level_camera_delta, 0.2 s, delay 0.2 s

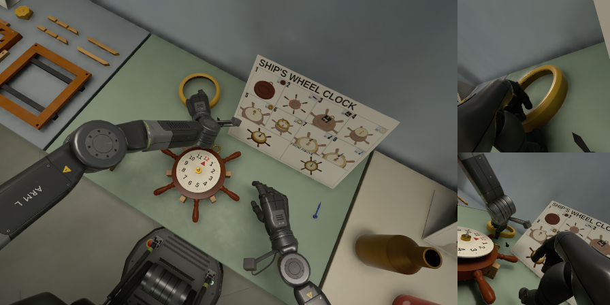R 115 676 101, -28 81 52, 0 -55 84, 30, tips 14 16 125, 15 77 125, 6 43 74, -10 40 66, -22 39 59. L -54 780 438, -8 94 34, 21 35 -91, 20, tips 17 -23 106, 17 -71 108, 6 -43 74, -10 -40 66, -21 -39 59. Base. Camera 788, 6 95 32, 100 -6 0

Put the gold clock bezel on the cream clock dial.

R500500500500500500499t500500500i500501500m500501500r500500501l500500500 L500500500500500500491t500495500i501508500m500500500r500500500l500500500 B500500500
